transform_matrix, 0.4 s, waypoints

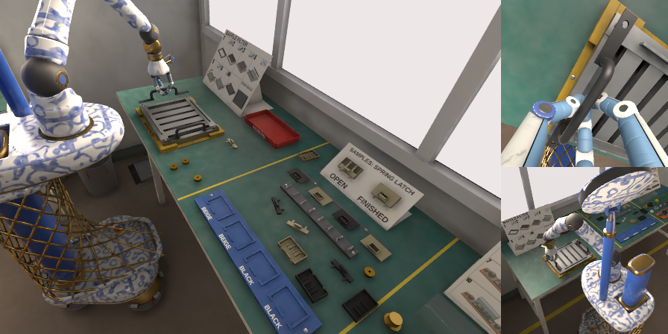R 451 231 79, 8 -4 -100, 1 -100 4, 0, tips 0 -7 147, 6 4 146, -5 3 147. Base. Camera 148 -963 677, 42 63 -66, 85 -52 6
matrix: 0.997 0.014 0.081 0.451 0.017 -0.999 -0.035 0.231 0.081 0.036 -0.996 0.079; gripper: 0.000; thumb: 0.000 -0.007 0.147; index: 0.006 0.004 0.146; middle: -0.005 0.003 0.147
base: 0.000 0.000 0.000

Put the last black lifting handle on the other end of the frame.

matrix: 0.997 0.014 0.080 0.452 0.016 -1.000 -0.023 0.230 0.080 0.024 -0.997 0.072; thumb: 0.000 0.004 0.141; index: -0.006 -0.003 0.138; middle: 0.009 -0.006 0.137
